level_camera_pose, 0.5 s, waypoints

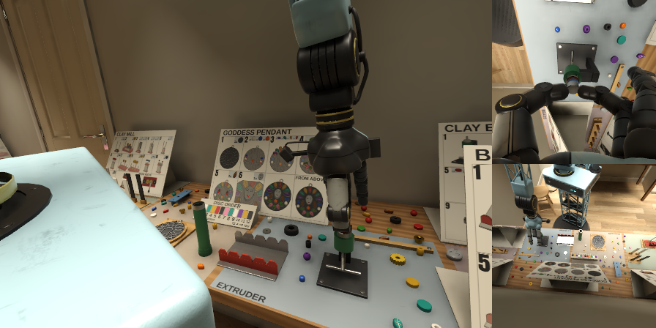R 168 230 394, 11 99 0, 44 -5 90, 13, tips 0 -20 157, 30 95 176, 0 16 159, -30 96 176. Camera 1141, -2 26 97, 100 8 0
R542557348511599500544495590013t500500500i500500500m500500500r500500500

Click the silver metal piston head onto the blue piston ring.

R542557349511599500544495590019t500496500i500501500m500504500r500501500
